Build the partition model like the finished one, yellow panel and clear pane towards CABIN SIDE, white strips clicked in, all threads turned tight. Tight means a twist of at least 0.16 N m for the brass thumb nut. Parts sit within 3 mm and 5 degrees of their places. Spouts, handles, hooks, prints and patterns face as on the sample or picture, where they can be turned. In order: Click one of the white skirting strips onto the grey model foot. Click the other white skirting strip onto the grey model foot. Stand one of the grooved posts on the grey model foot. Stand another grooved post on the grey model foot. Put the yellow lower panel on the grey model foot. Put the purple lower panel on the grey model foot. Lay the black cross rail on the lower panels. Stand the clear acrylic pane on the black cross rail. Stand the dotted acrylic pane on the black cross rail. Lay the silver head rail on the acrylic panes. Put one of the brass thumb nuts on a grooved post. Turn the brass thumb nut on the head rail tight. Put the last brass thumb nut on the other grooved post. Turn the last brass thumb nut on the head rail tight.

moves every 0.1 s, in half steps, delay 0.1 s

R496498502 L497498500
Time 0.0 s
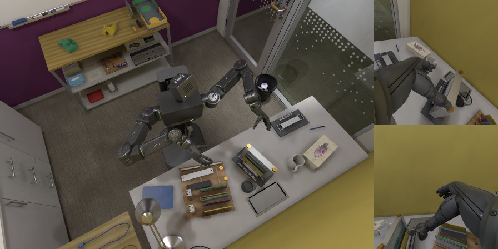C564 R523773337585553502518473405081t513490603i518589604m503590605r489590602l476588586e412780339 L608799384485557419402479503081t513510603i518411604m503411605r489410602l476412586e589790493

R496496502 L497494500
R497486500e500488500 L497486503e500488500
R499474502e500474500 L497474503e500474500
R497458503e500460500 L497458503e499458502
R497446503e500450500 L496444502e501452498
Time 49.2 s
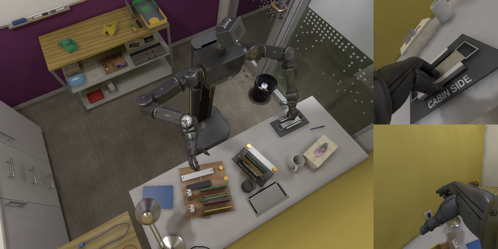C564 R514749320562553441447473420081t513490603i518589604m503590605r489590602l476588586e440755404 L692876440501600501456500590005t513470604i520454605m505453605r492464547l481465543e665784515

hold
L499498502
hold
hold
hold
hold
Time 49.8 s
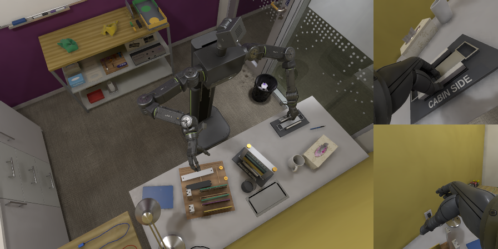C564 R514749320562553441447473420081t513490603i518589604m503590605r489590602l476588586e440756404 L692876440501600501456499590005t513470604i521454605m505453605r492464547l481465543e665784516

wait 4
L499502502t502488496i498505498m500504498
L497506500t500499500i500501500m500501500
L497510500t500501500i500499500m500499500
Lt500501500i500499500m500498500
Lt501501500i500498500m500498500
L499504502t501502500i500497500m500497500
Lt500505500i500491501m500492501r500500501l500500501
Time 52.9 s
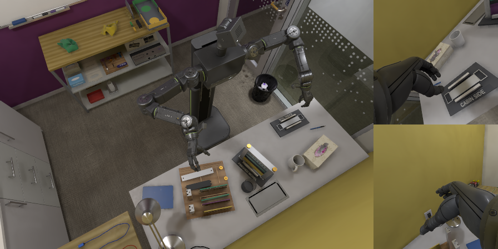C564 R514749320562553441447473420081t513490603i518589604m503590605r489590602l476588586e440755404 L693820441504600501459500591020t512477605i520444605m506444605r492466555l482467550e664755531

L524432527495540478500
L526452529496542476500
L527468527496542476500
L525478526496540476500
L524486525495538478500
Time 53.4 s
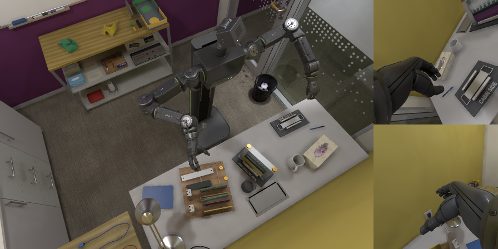C564 R514749320562553441447473420081t513490603i518589604m503590605r489590602l476588586e440756404 L698805445518598495486507599020t512477605i520444605m506444605r492466555l482467550e660747538

L521492522496534479500
L519496521497530482500
L513498516497522487500
hold
L502498504500506497500
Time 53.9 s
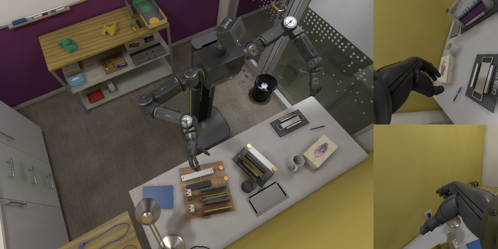C564 R515749320562553441447473420081t513490603i518589604m503590605r489590602l476588586e440756404 L703804449530595487511510599020t512477605i520444605m506444605r492466555l482467550e658747540

hold
hold
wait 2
L497500503
B500498497
B501492488
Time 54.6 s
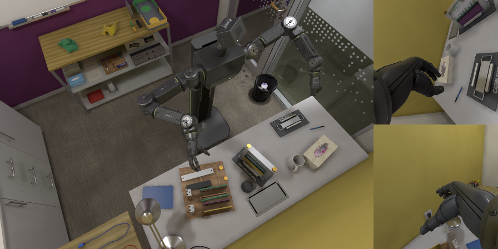C564 R515749320562553441447473420081t513490603i518589604m503590605r489590602l476588586e440756404 L703803450531594486514510599020t512477605i520444605m506444605r492466555l482467550e658747540

B503482474
B504471459
B505462447
B505456437
B505451431
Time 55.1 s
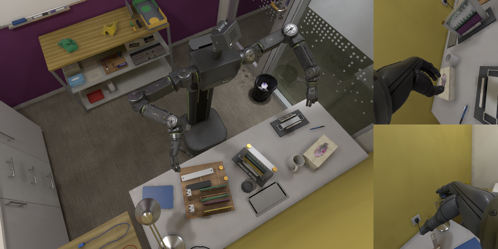C564 R486748317554553435438473426081t513490603i518589604m503590605r489590602l476588586e421756410 L689804425528594483525510596020t512477605i520444605m506444605r492466555l482467550e654747520

B505449427
B505449427
B505451430
B505455437
B504462446
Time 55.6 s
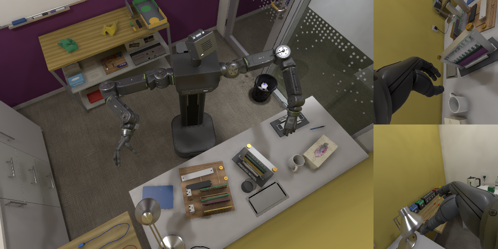C564 R425749323537553424422473443081t513490603i518589604m503590605r489590602l476588586e380755431 L647804380524594476547510588020t512477605i520444605m506444605r492466555l482467550e634747477

B503470457
B502480470
L510502503 B502490485
B503495492
B507492485
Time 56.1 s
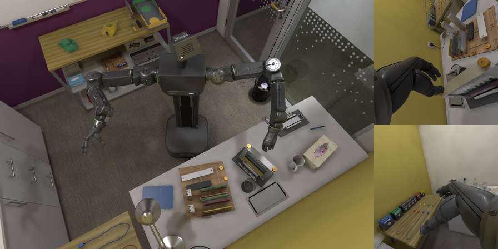C564 R383749336525553419414474457081t513490603i518589604m503590605r489590602l476588586e362755446 L612803355520594473561510579020t512477605i520444605m506444605r492466555l482467550e619747456

B513484470
B519475455
B524468443
B528463435
B530460429
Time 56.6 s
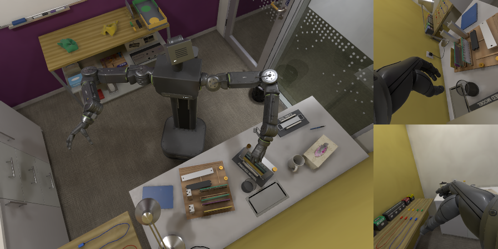C564 R358748344513553416409473469081t513490603i518589604m503590605r489590602l476588586e349756456 L587804333516594470570510570020t512477605i520444605m506444605r492466555l482467550e606747432

B530458427
B529459427
B528461431
B525465438
B521471449
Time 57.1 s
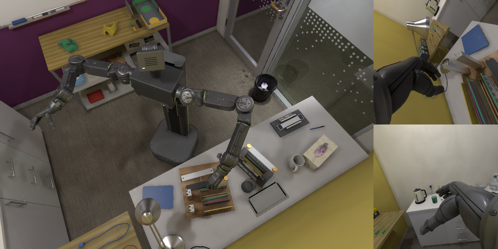C564 R305749370491553416404473494081t513490603i518589604m503590605r489590602l476588586e327755481 L523804300508594467587510549020t512477605i520444605m506444605r492466555l482467550e568747391

B516479461
B511487475
hold
hold
hold
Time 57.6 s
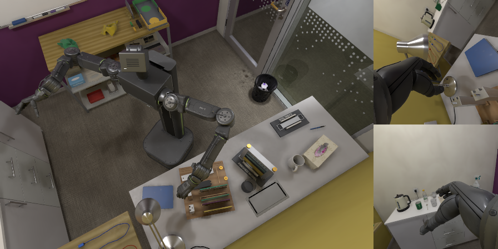C564 R282749388481553417404474506081t513490603i518589604m503590605r489590602l476588586e319755495 L490803290504594467592510538020t512477605i520444605m506444605r492466555l482467550e547747375

hold
hold
hold
hold
hold
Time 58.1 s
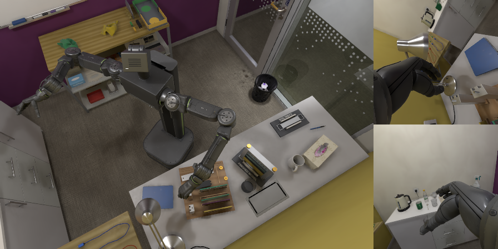C564 R284749387481553417404473506081t513490603i518589604m503590605r489590602l476588586e319756495 L491804290504594467592510538020t512477605i520444605m506444605r492466555l482467550e547747375

hold
hold
hold
hold
L503498505506504499500t500505500i500495500m500495500
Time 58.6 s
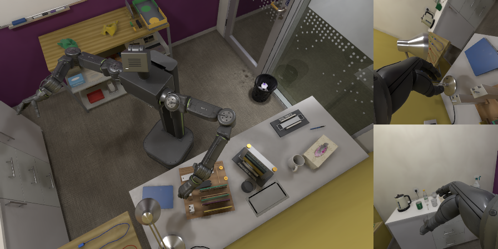C564 R284749387481553417404473506081t513490603i518589604m503590605r489590602l476588586e319756495 L492804290503594467592510538020t512477605i520444605m506444605r492466555l482467550e547747375

L508500506513510500500t500509500i500491500m500491500
L514502509523516501500
L515508510530522498500
L517518511534526499500
L515530513535526498500t500501500
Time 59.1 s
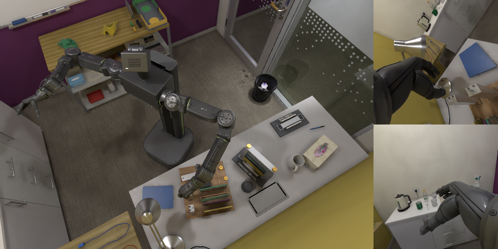C564 R284749387481553417404473506081t513490603i518589604m503590605r489590602l476588586e319756495 L493804292502597477595506532037t512485605i520435605m506436606r492466555l482467550e546749373

L515554513534524499500
L513576513528520500500
L508582509518514500500
L505574507
L502548504
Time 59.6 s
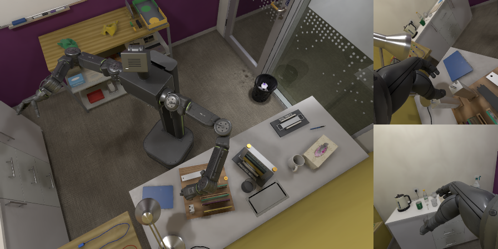C564 R284749387481553417404473506081t513490603i518589604m503590605r489590602l476588586e319756495 L496814294499600498598501517038t512486605i520435605m506435606r492466555l482467550e542757365

hold
L500506503
hold
hold
hold
L502514501
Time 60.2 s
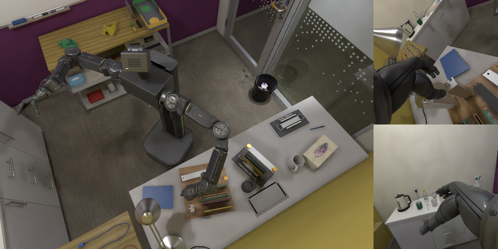C564 R284749387481553417404473506081t513490603i518589604m503590605r489590602l476588586e319755495 L496822295500600500599500515038t512486605i520435605m506435606r492466555l482467550e541758363

L502530501
L500548500500502500500
L500556500
L500558500
L502554501
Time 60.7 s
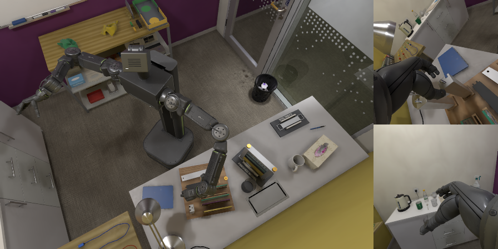C564 R284749387481553417404473506081t513490603i518589604m503590605r489590602l476588586e319756495 L496830294500600500599500515038t512486605i520435605m506435606r492466555l482467550e539761361

L502544501
L500536503
L500522503
hold
L500502503
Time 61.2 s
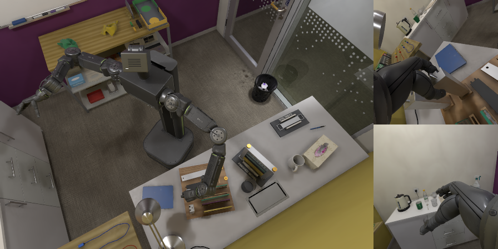C564 R284749387481553417404473506081t513490603i518589604m503590605r489590602l476588586e319755495 L496839294500600500599500515038t512486605i520435605m506435606r492466555l482467550e538764360

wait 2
Lt500494500i500505500m499506500
hold
Lt500494500i500506500m500506500
Lt500495500i500506500m500506500
Lt500495500i500506500m500506500
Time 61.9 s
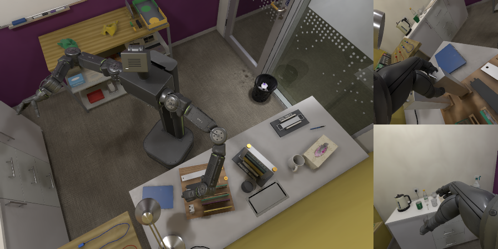C564 R284749387481553417404473506081t513490603i518589604m503590605r489590602l476588586e319755495 L496839294500600500599500515028t512481605i520440605m505441606r492466555l482467550e538765359

Lt500499500i499501500m500501500
Lt501485496i499506498m500506497r500500499l500500499
Lt503472490i498512496m500512494r500500497l500500498
Lt504464484i498517494m499517492l501500498
Lt504466484l501499498
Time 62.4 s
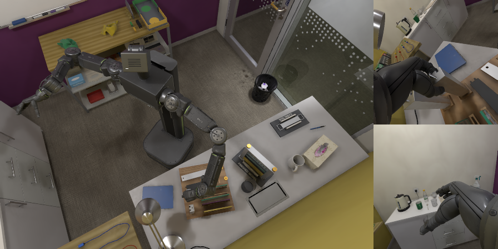C564 R284749387481553417404473506081t513490603i518589604m503590605r489590602l476588586e319756495 L496839294500600500599500515023t512478605i520443605m506444605r492466554l482467549e538765359

Lt504466484i497518494m499518492r500500498l501499498
Lr500500498
Lr500500498l500500498
hold
Li499519493r500500498l500500498
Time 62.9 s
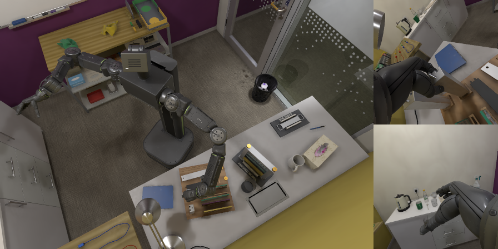C564 R284749387481553417404473506081t513490603i518589604m503590605r489590602l476588586e319755495 L496839294500600500599500515022t513477604i519443605m506444605r492466550l483467546e538765359

hold
L500496503
L500484503i497518494r499499498l500499499
L500470503
L500456503
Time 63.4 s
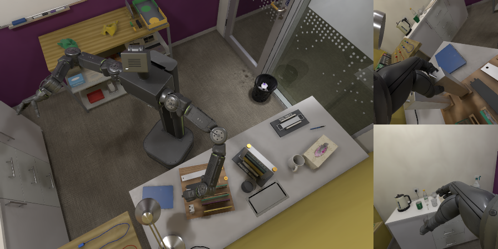C564 R284749387481553417404473506081t513490603i518589604m503590605r489590602l476588586e319756495 L496838294500600500599500515022t512477604i521444605m506444605r492465548l482466544e538764360

L502446501
L502426501
L499406502
L500386503
L500370503
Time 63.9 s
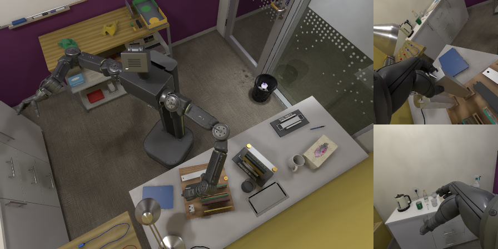C564 R284749387481553417404473506081t513490603i518589604m503590605r489590602l476588586e319755495 L496824294500600500599500515022t512477604i520444605m506444605r491465547l482466543e540760362

L502364501
L503360503
L506362505500494500500
L512364507500486500500
L524380509499474502500
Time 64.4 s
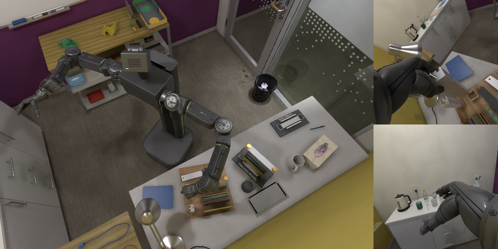C564 R284749387481553417404473506081t513490603i518589604m503590605r489590602l476588586e319756495 L497796294500600500599500516022t512477604i520444605m506444605r491465547l482466543e542754365

L533400514500464503500
L539426516499458504500e524476543
L540444514499454504500
L540460514497454503500
L540468514497454503500
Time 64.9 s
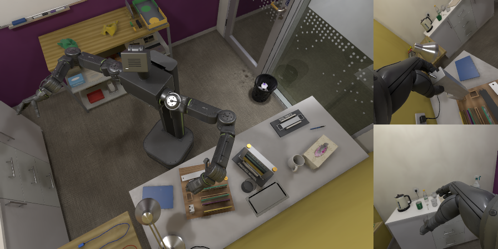C564 R284749387481553417404473506081t513490603i518589604m503590605r489590602l476588586e319755495 L503778296498600499591502542022t512477604i520444605m506444605r491465547l482466543e546749373

L541476516497454503500
L541480516497454503500
L541484516497454503500
L541488516497454503500
L541490516497454503500
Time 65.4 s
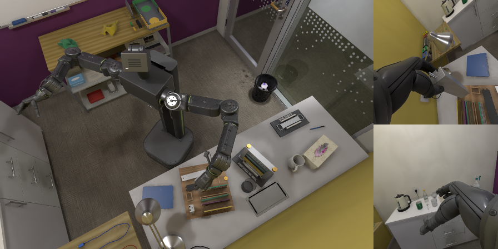C564 R284749387481553417404473506081t513490603i518589604m503590605r489590602l476588586e319755495 L511774299497600497574504567022t512477604i520444605m506444605r491465547l482466543e550743385

L540492514499454504500
L540494514497454503500
L540496514497454503500
L541498516497452503500
L540498517497454503500
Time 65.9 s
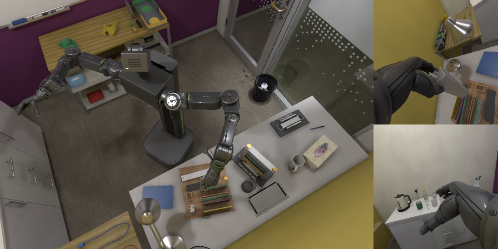C564 R284749387481553417404473506081t513490603i518589604m503590605r489590602l476588586e319755494 L520773301497600494544507590022t512477604i520444605m506444605r491465547l482466543e552737395

L540496517497454503500
L539496516497454503500
L540498514497454503500
L540498514497454503500
L541498516497454503500
